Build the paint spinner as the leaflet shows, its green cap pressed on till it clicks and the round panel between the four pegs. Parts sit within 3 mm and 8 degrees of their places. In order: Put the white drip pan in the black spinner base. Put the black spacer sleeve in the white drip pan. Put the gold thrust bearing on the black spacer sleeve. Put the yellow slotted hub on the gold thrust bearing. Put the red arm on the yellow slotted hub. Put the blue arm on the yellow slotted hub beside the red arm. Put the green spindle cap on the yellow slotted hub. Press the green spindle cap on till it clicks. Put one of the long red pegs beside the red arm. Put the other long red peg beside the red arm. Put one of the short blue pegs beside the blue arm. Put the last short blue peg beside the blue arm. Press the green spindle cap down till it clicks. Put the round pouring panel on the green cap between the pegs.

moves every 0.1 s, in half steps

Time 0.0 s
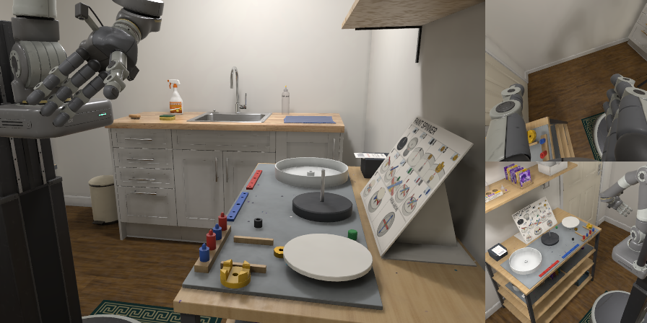C515 R426514414474562426415521548152t500408676i530590678m500590678r470590678e379403494

R498502499t500501500i500499500m500499500r500499500
R498498499t500509500i500491500m500491500r500491500
R500492500t500512500i500488500m500488500r500488500
R499492502t500511499i500489499m500489499r500489499
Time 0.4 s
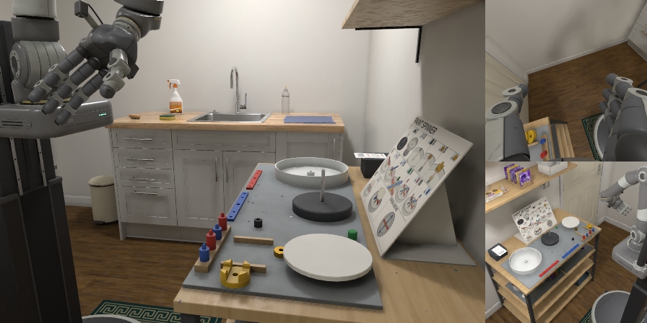C515 R426513414473562426415521548139t500417677i530579679m500579679r470579679e379403494

Rt500508499i500490499m500490499r500490499
Rt500507500i500489500m500489500r500489500
Rt500506500i500488500m500488500r500488500
Rt500507500i500488500m500488500r500488500
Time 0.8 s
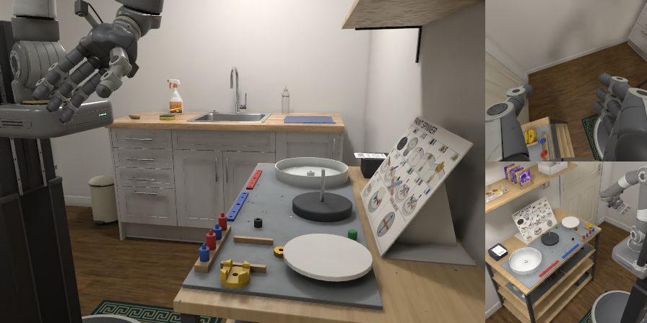C515 R426513414473562426415521548117t500426676i530566678m500566678r470566678e378403494

Rt500507499i500488500m500488500r500488500
Rt500508499i500488500m500488500r500488500
R498502499t500509499i500488500m500488500r500488500
R498504499t500510500i500488500m500488500r500488500
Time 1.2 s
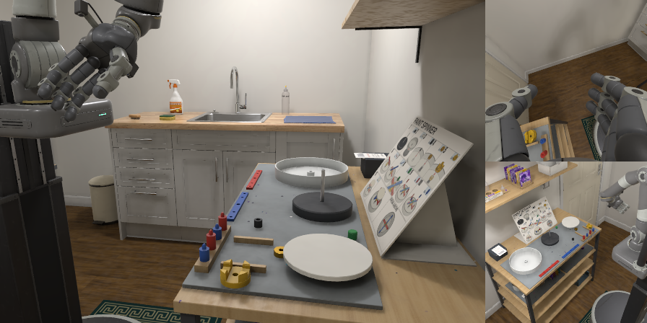C515 R426513414473562426415521548093t500435676i530551678m500551678r470551678e378403494

Rt500511500i500488500m500488500r500488500
Rt500511500i500488500m500488500r500488500
Rt500511500i500488500m500488500r500488500
Rt500510500i500489500m500489500r500489500
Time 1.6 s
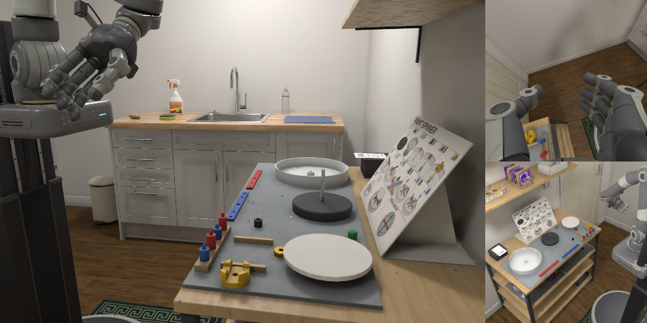C515 R426513414473562426415521548070t500445676i530539678m500539678r470539678e379403494

Rt500512500i500495500m500495500r500495500 B500500504
Rt500512500i500496500m500496500r500496500 B500500514
Rt500512500 B500500527
Rt500511500 B500500539
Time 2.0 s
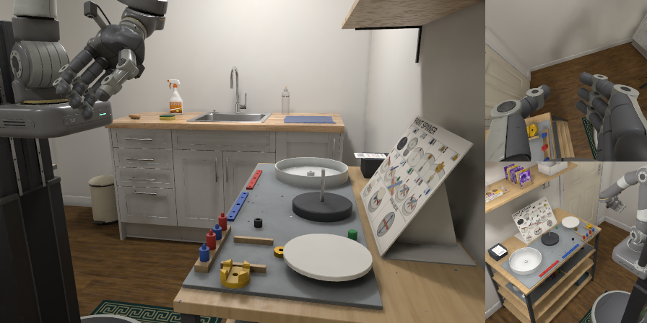C515 R431513418478562425412521543049t500460676i530532678m500532678r470532678e379403495

R500500504t500504499i500497499m500497499r500497499 B500500549
Rt500501500i500499500m500499500r500499500 B500500558
Rt500503500i500499500m500499500r500499500 B500500565
R500502500t500511498i500496499m500496499r500496499 B500500571
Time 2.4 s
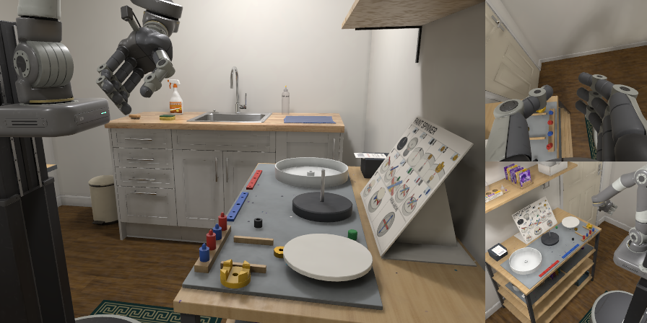C515 R444513433490562422406521529044t500463676i530531678m500531678r470531678e381403501

Rt500503500i500501500m500501500r500501500 B500500574
B500500576
B500500574
B500500571
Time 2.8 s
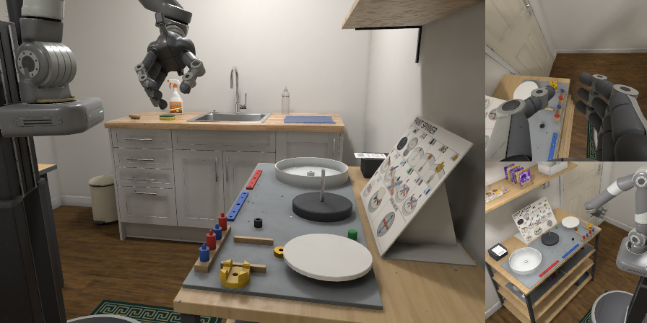C515 R461513460510562422402520504041t500467675i530531678m500531678r470531678e382403508

B500500565
B500500559
B500500549
B500500539
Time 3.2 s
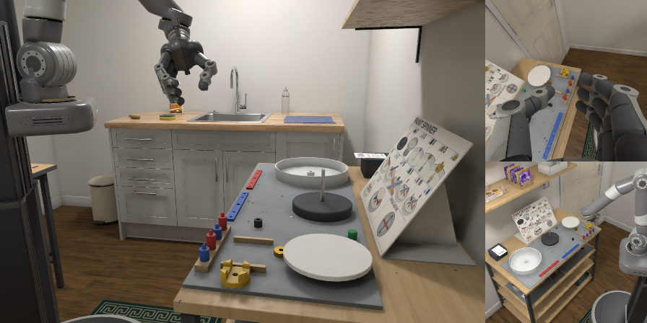C515 R467513480523562425403521487041t500467676i530531678m500531678r470531678e382403514

R499502497 B500500527
B500500515
R500502496 B503500504
B513500500
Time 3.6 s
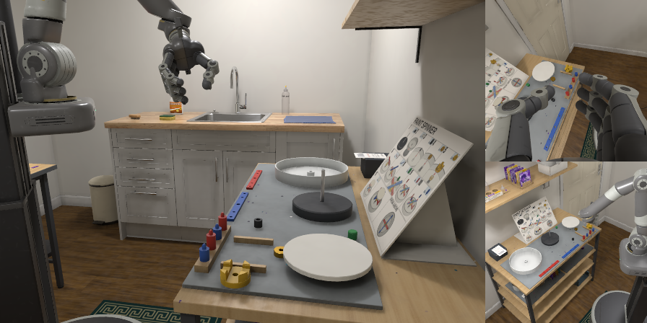C515 R469513484526562426404521483041t500467676i530531678m500531678r470531678e382403516

B528500499
B542500500
B551500500
R505506503 B555500500
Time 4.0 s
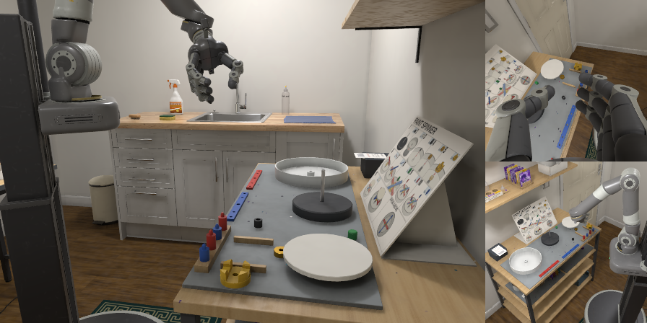C515 R488513491526562426404521483041t500467676i530531678m500531678r470531678e397403522

B554500500
B548500500
B538500500
B524500500
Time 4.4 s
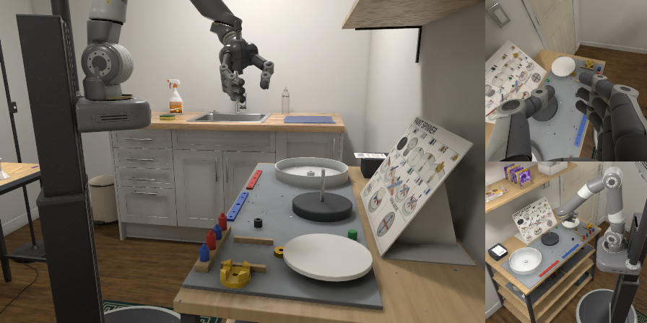C515 R508514497526562426403520483041t500467676i530531678m500531678r470531678e417403529

hold
hold
hold
hold
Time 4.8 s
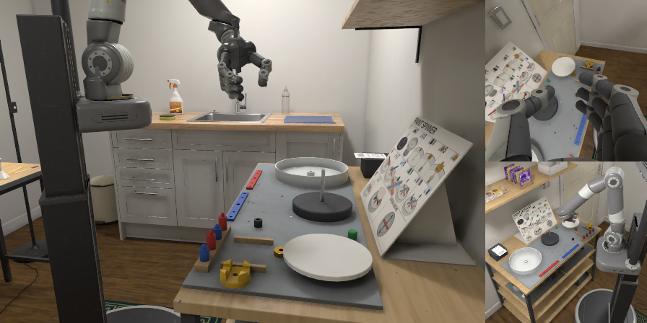C515 R505512499527562426404521483041t500467676i530531678m500531678r470531678e417402530

hold
hold
hold
hold
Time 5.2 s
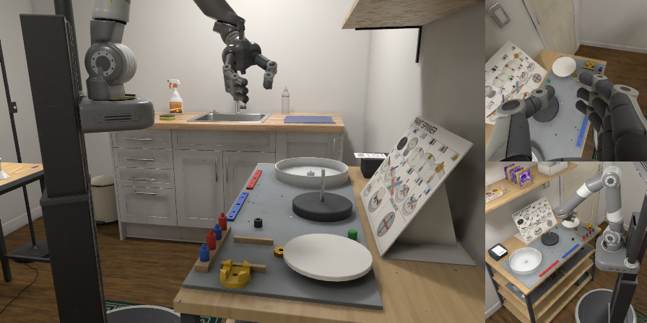C515 R507514496526562426403520483041t500467676i530531678m500531678r470531678e418403530

hold
hold
hold
hold
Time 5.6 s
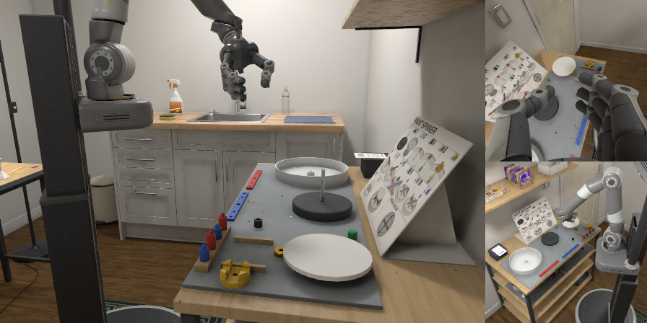C515 R506513498526562426404521483041t500467676i530531678m500531678r470531678e418403530

R498504495503502499500
R497504505502504497500
R493504512503506495500
R493506512506506494500
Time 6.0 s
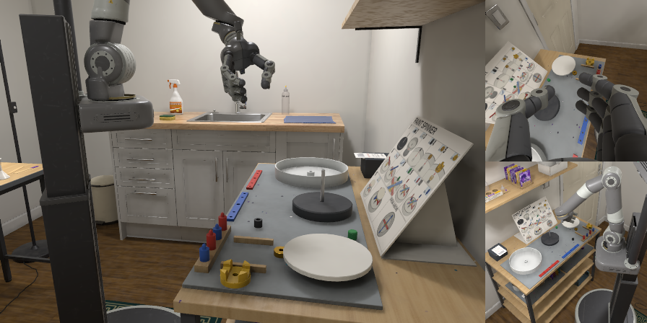C515 R506514499525563427404523487041t500467676i530531678m500531678r470531678e418403530

R497510505507508492500
R499512502508510490500
R501512507510512490500
R497512514511514488500
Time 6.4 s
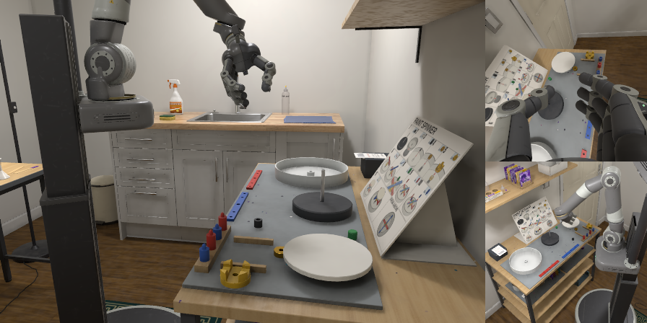C515 R507517500524566429405531497041t500467676i530531678m500531678r470531678e419403530

R496514516512516486500
R497516514512518486500
R500518512513520484500
R499520513514522483500
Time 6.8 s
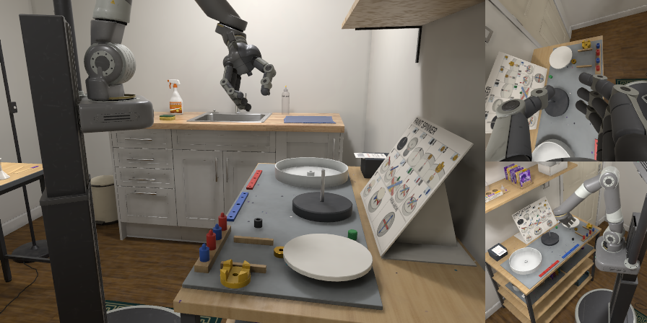C515 R507520502522570432409540512041t500467676i530531678m500531678r470531678e421403530

R497520517516524484500
R497520521517524482500e519504506
R499522522516526479500e518504508
R499522522518530480500e520506504
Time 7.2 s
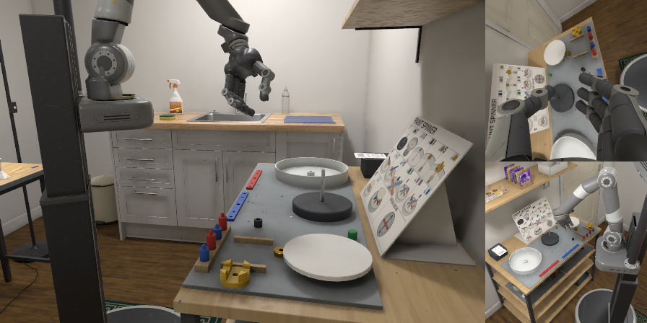C515 R507525507519575437422551537041t500467676i530531678m500531678r470531678e424404531

R500522521518532480500
R501524523519532478500
R500524525519536478500
R500524525519538478500
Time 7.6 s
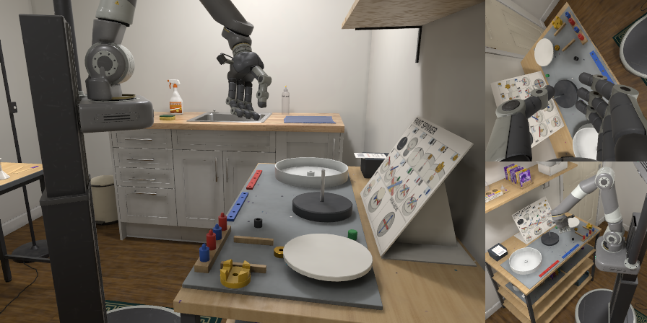C515 R508530512516581443445555563041t500467676i530531678m500531678r470531678e427405532

R503524527519540478500e523508508
R503524527520540477500e524508511
R504524530520542477500e523506508
R502524529520544477500e526508507
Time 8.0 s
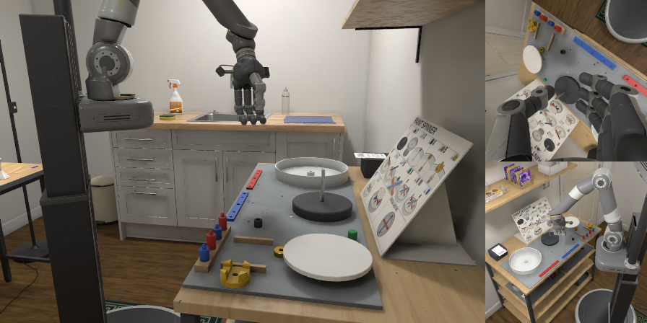C515 R509536518513586451479551583041t500467676i530531678m500531678r470531678e431406534

R506524531519546478500e526510507
R506524531519548478500e525510509
R507524533519550478500e523510508
R507522533520550477500e523508508
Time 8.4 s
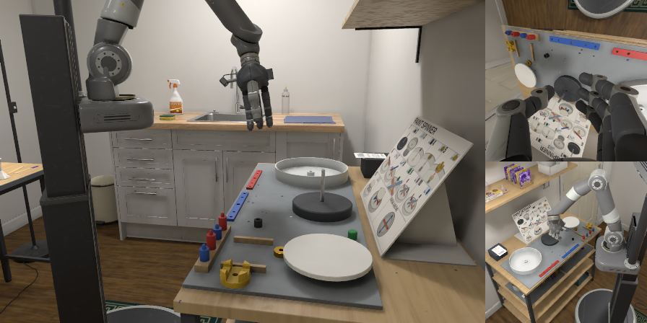C515 R511540524511590458515541590041t500467676i530531678m500531678r470531678e435408536

R508520532519552478500e522508510
R510520531519552478500e524510511
R512520532519552478500e524512511
R511520534518554480500e524512511
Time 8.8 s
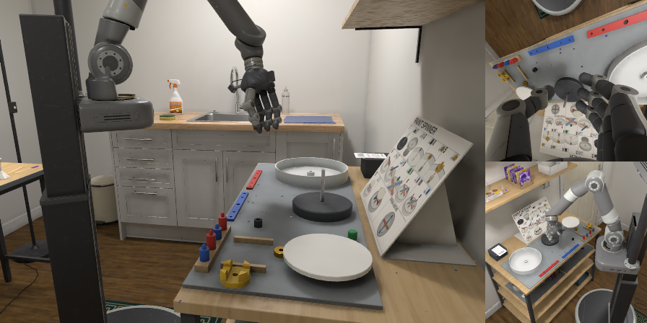C515 R515545532511594467560520577041t500467676i530531678m500531678r470531678e438409539

R511520534518556480500e524512514
R514518533518554480500e523512513
R515516531517554482500e523512513
R515516531519556483500e522512514
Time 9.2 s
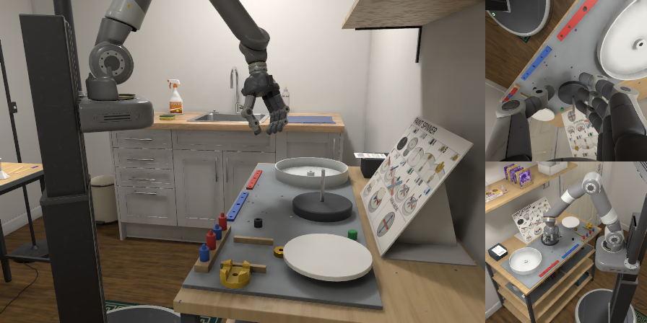C515 R519549539512596474589501546041t500467676i530531678m500531678r470531678e441411543

R518514530519556483500e520512513
R518514530516554484500
R518514529516554484500
R518512529516554484500
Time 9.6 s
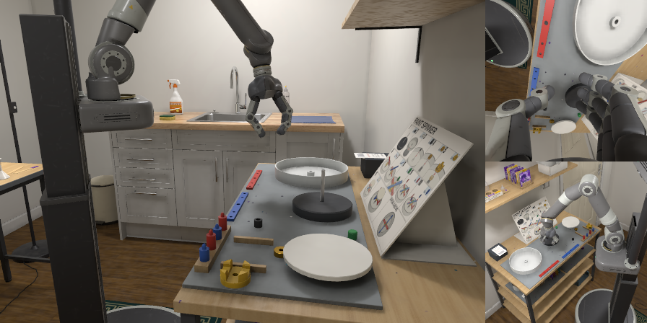C515 R524552546515597481599486503041t500467676i530531678m500531678r470531678e444413547

R519512527516552484500
R519510527518552485500
R518510526517552486500
R519508524515550485500
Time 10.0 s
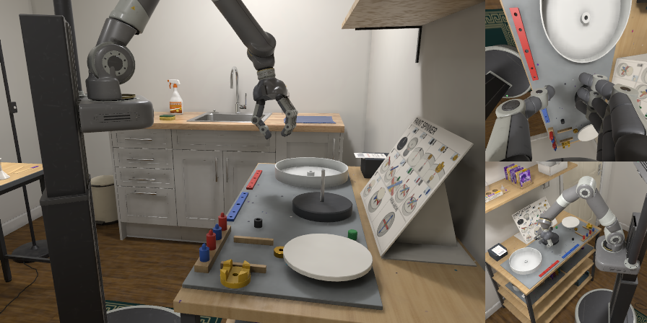C515 R529554551518597486590478462041t500467676i530531678m500531678r470531678e446415550

R520508522515548485500
R520506522516546488500
R520506522516546488500
R519504520516544488500
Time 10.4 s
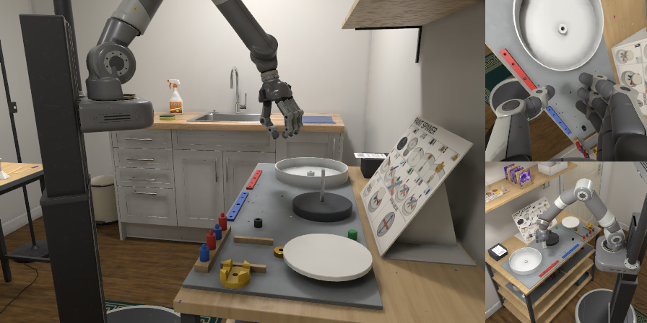C515 R534556556523597490567477430041t500467676i530531678m500531678r470531678e448417555

R517504519515542490500
R518504517515540490500
R518504517513538489500e515512506
R516502516512536491500
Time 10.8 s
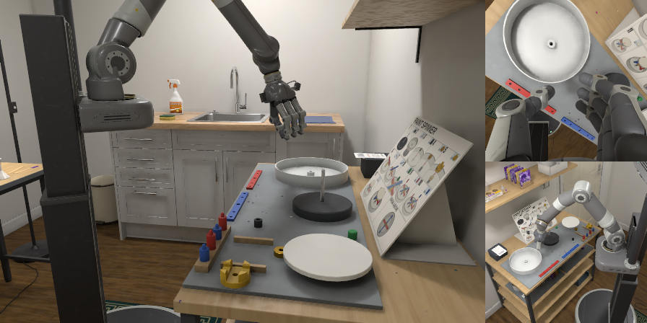C515 R539556560528596492541481411041t500467676i530531678m500531678r470531678e449419558

R516502516512534491500
R515502515512532491500
R513500514512530491500
R512500511511526492500
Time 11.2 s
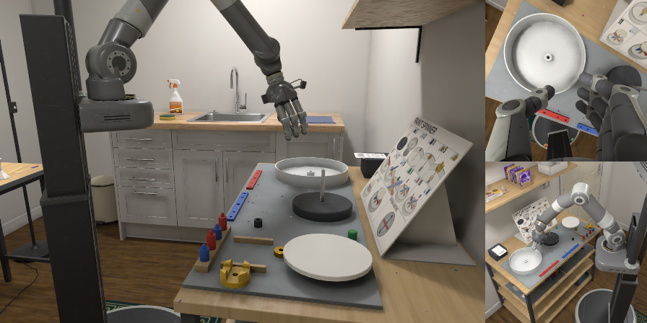C515 R543556563532595494517488402041t500467676i530531678m500531678r470531678e449421561

R511500509510524494500
R511500509510522494500
R510500510508520493500e513506498
R507500508507518495500
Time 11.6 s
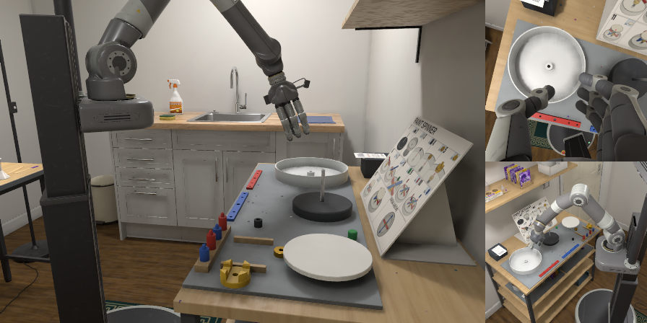C515 R546556564535594495501494400041t500467676i530531678m500531678r470531678e450422563

R505500507506516497500
R503500506505512496500
R503500506504510497500
R500500504504508497500
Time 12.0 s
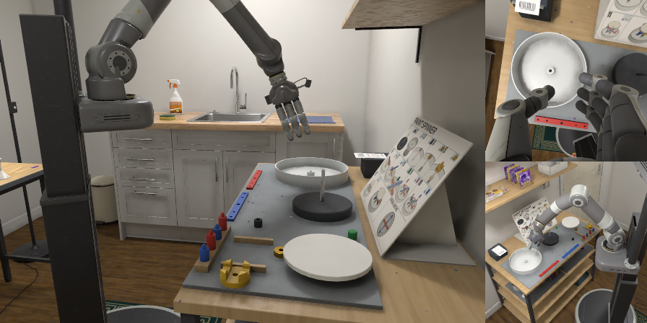C515 R548556565536593496490499401041t500467676i530531678m500531678r470531678e450422564

R501500503
R499500502501502498500
hold
hold
hold
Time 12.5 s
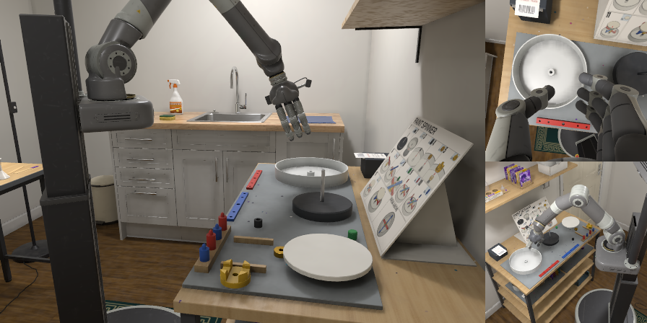C515 R548556566537593496488500401041t500467676i530531678m500531678r470531678e450422565

hold
R496500503
R495500504
hold
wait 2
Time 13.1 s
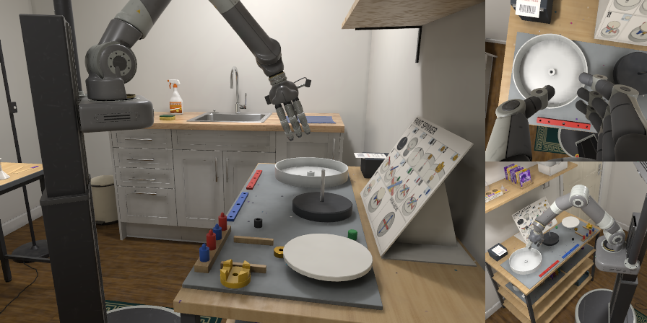C515 R548556566537593496488500401041t500467676i530531678m500531678r470531678e450422565

R502512505500500504500
R510528510500502509500
R523552520500502516500
R531574526501500523500
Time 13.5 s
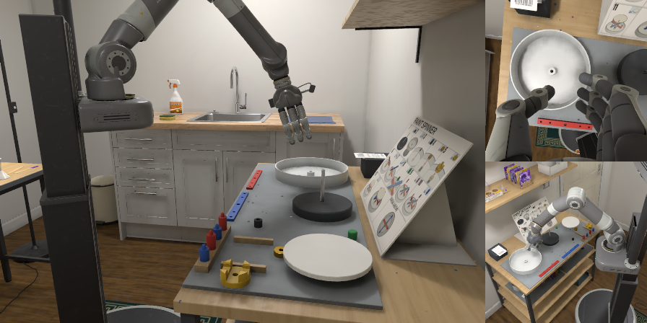C515 R550562568530595495487499401041t500467676i530531678m500531678r470531678e457428567

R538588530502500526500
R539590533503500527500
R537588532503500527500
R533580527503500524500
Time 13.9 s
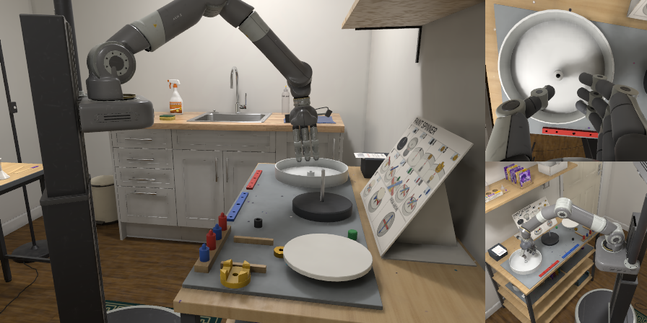C515 R558580574512599496488498401041t500467676i530531678m500531678r470531678e475450569

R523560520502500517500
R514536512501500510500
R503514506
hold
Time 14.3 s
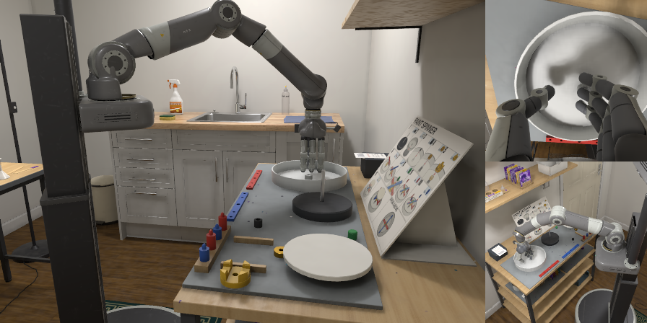C515 R563591578499600497488497401041t500467676i530531678m500531678r470531678e483464569

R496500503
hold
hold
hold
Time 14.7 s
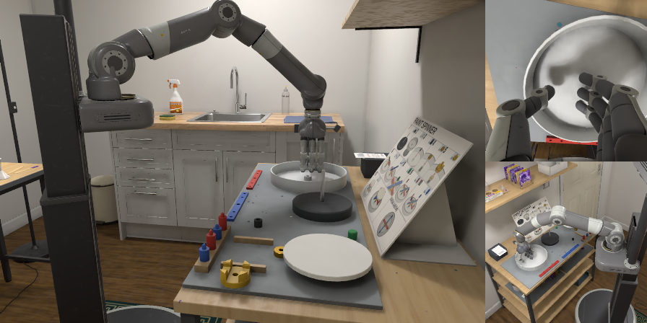C515 R563591578500600497488497401041t500467676i530531678m500531678r470531678e482463569

R497490498
R495482493
R488482473e505484475
R479490452
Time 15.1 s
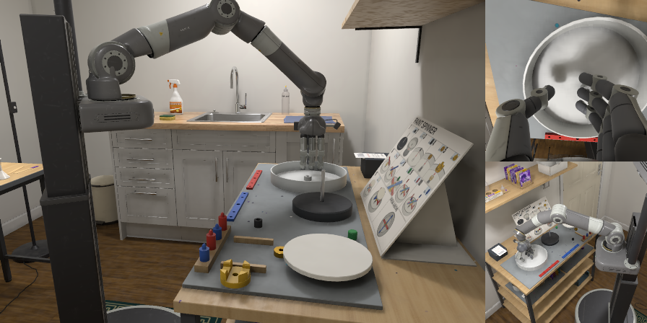C515 R562588575500600497488497401041t500467676i530531678m500531678r470531678e482460567

R476498443
R477508446
R483516468
R490520490
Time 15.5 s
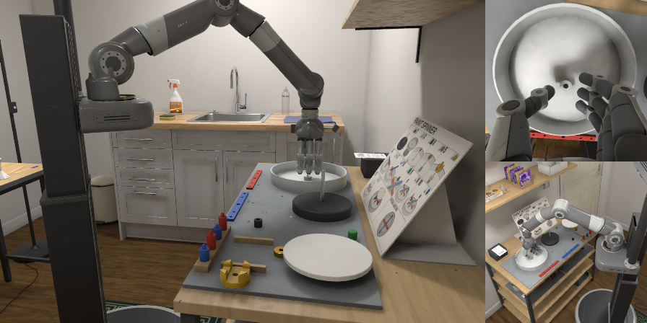C515 R558589565500600498488498401041t500467676i530531678m500531678r470531678e482455562

R497512498
hold
R497500501
hold
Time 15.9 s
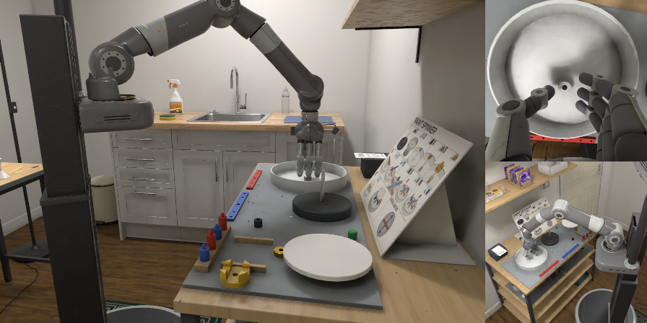C515 R558591564500600498488498401041t500467676i530531678m500531678r470531678e482456562

R496502503
R496508503
R497514501
R499522502
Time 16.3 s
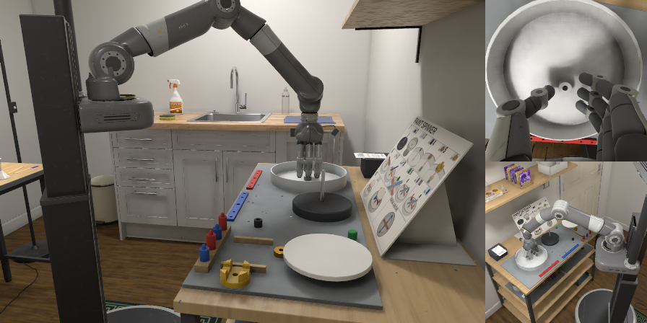C515 R558593564500600497488497401041t500467676i530531678m500531678r470531678e483457562

R499524502500502500500
R496522503
R497514501
R497508501
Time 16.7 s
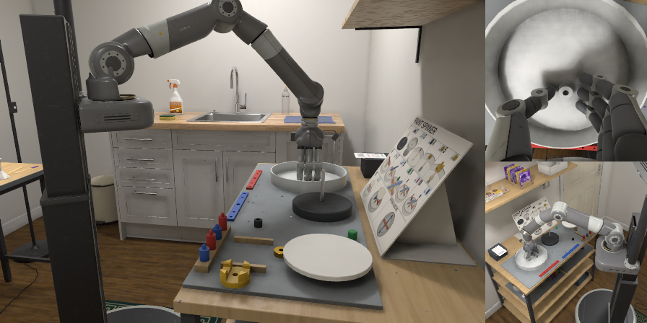C515 R558597564500600498487498401041t500467675i530531678m500531678r470531678e484460562

Rt500499501
hold
Rt500503501i500496500m500496500r500496500
hold
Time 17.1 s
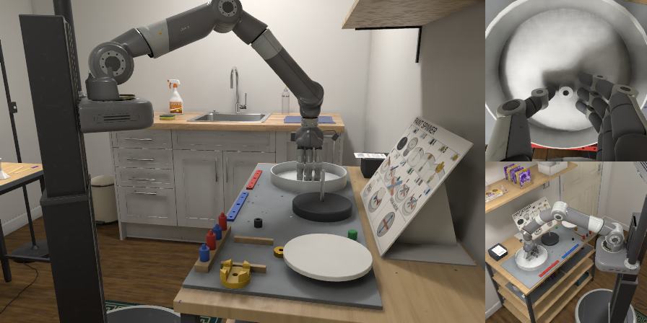C515 R558597565500600498487498401039t500468675i530531678m500531678r470531678e484460562

Rt500504500i500496500m500496500r500496500
Rt500504500i500496500m500496500r500496500
Rt500504500i500496500m500496500r500496500
Rt500504500i500496500m500496500r500496500
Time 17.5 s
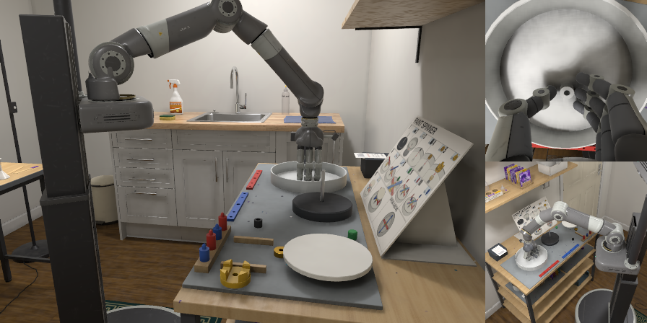C515 R558597565500600499487499401032t500470676i530526678m500526678r470526678e484460562

Rt500504500i500496500m500496500r500496500
Rt500504500i500496500m500501500r500496500
Rt500504500i500496500r500496500
Rt500499500i500496500r500496500
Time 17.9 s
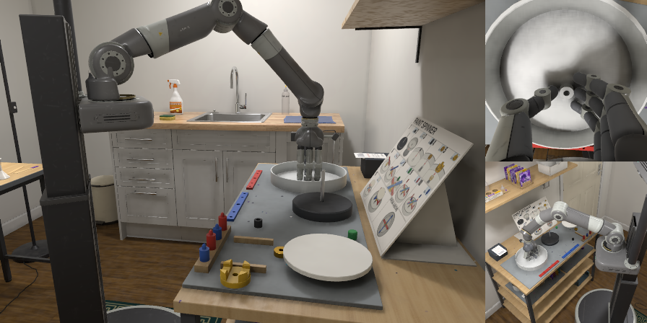C515 R558596565500600499487499401029t500473676i530520678m500526678r470520678e484460562

R495508497t500499500i500496500r500496500
Ri500496500r500496500
Ri500496500r500496500
Rt500499500i500496500r500496500
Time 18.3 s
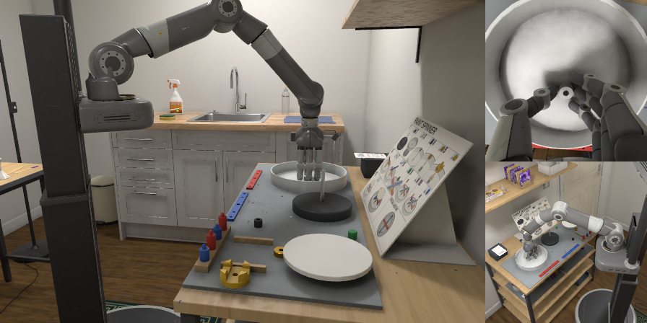C515 R558597565500600498487498401031t500471675i530516678m500526678r470516678e484460562

Ri500496500r500496500
Ri500496500r500496500
Rt500498501i500496500r500496500
Ri500496500r500496500
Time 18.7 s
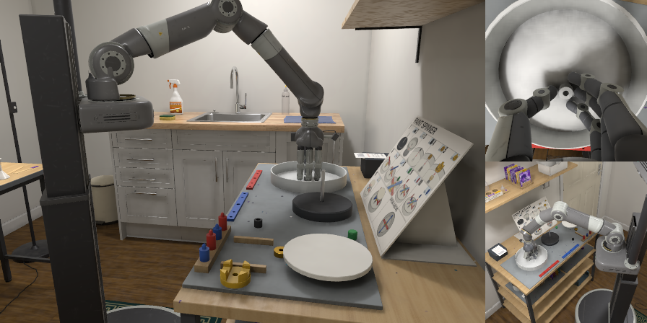C515 R558597564500600498487498401032t500471675i530511678m500526678r470511678e484460562

Ri500496500r500496500
Rt500500501i500500499m500499500r500500499
Rt500505499i500499499m500497499r500499499
Rt500509498i500497499m500495499r500497499
Rt500510498i500496499m500495499r500496499
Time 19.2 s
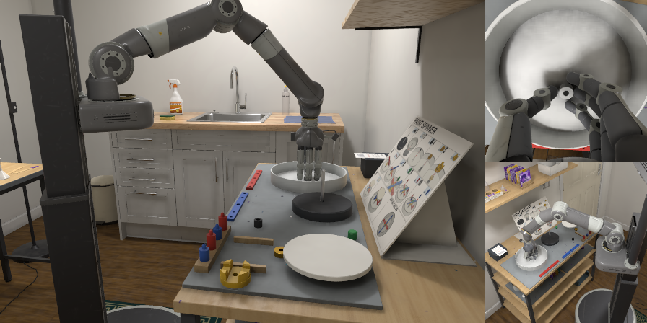C515 R558597565500600498487498401027t500473675i530508677m500524677r470508677e484460562

Rt500508498m500495499
Rt500507498i500497499m500495499r500497499
Rm500494499
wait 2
R497500498i500499500r500499500
